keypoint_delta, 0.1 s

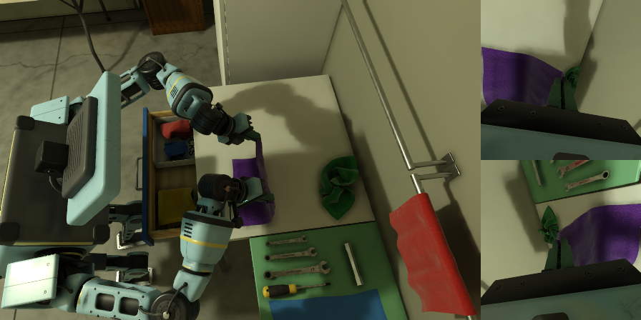R 76 914 328, 70 71 11, -70 71 -12, 3. L 41 912 537, 70 70 13, 70 -71 11, 3. Base. Camera 1212, -1 90 45, 100 1 0

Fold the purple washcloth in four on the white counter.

R514515502503497501497503500 L514515502503497501497503500 B500500500
